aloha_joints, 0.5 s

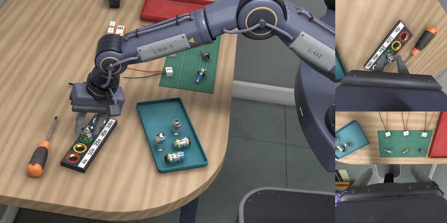R joints -29 22 -3 96 -18 71 33, 423 -88 226, 0 0 -100, 0 -100 0, 110. L joints -11 64 -27 52 5 51 106, 705 216 49, 26 1 -97, 91 33 25, 32. Torso joints 534. Camera 519 1147 944, 0 -75 -66, -100 -6 7
[-0.192, 1.124, -0.478, 0.901, 0.090, 0.892, 1.844, 0.29, -0.507, 0.391, -0.056, 1.678, -0.309, 1.246, 0.579, 1.00, 0.534]

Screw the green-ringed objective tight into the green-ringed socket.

[-0.191, 1.122, -0.480, 0.904, 0.096, 0.889, 1.861, 0.17, -0.507, 0.391, -0.056, 1.678, -0.309, 1.247, 0.579, 1.00, 0.534]
